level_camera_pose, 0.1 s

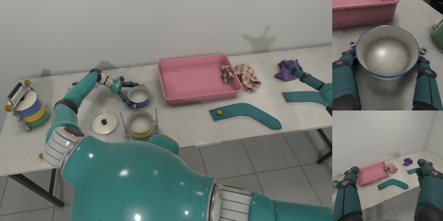R 414 414 428, 11 29 95, 98 9 -15, 126, tips 0 -75 146, 12 74 147, -12 74 147. L -175 957 805, 81 58 -11, -15 1 -99, 126, tips 0 75 146, 12 -74 146, -12 -74 147. Base. Camera 987, 0 81 59, 100 0 0
R603604357511529595598509485126t500500500i500500500m500500500 L456739451581558489485501401126t500500500i500500500m500500500 B500500500

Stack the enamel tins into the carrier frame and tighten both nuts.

L456739451581558489485501401122t500495499i500506500m500504499
